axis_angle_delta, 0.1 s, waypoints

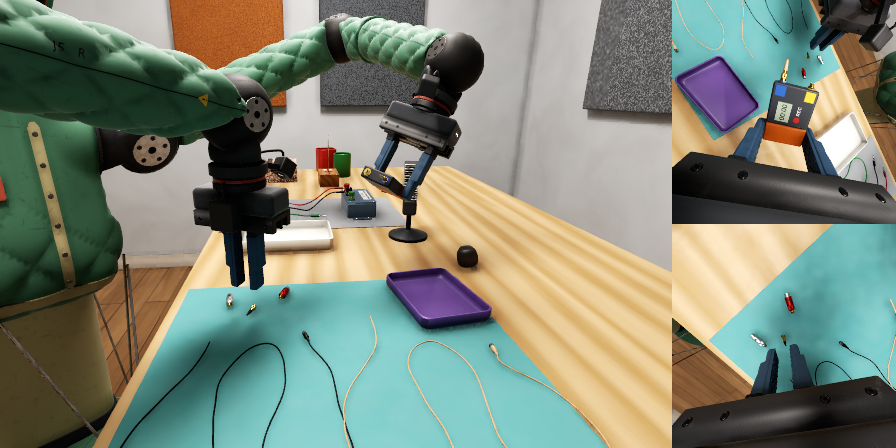R 581 179 53, 0 0 -100, 91 42 0, 18. L 628 418 146, -15 -49 -86, -96 -13 24, 49. Camera 1012 -82 285, -68 67 -31, 70 71 0

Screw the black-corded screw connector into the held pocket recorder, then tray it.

right position: 0.1 0.1 -0.4; rotation: -0.93 -0.16 -0.32 0.1
left position: 0.0 0.0 0.0; gripper: 4.0
